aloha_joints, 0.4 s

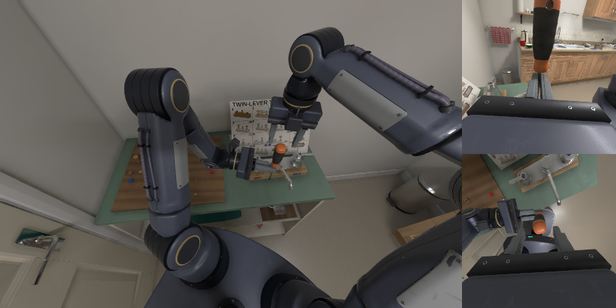R joints -19 35 45 71 -34 101 49, 391 35 1242, 0 0 -100, 23 -97 0, 56. L joints -8 32 -22 129 89 79 -163, 391 37 1099, 23 -97 -5, -97 -23 -1, 5. Torso joints 576. Base. Head 25 52. Camera 41 33 1583, 56 27 -79, 43 -90 0
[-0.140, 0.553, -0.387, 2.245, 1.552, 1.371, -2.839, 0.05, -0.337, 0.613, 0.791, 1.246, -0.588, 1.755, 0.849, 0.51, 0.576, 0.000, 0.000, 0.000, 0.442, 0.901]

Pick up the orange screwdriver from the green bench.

[-0.140, 0.552, -0.388, 2.245, 1.551, 1.372, -2.838, 0.00, -0.298, 0.615, 0.774, 1.373, -0.597, 1.640, 0.858, 0.51, 0.576, 0.000, 0.000, 0.000, 0.442, 0.901]
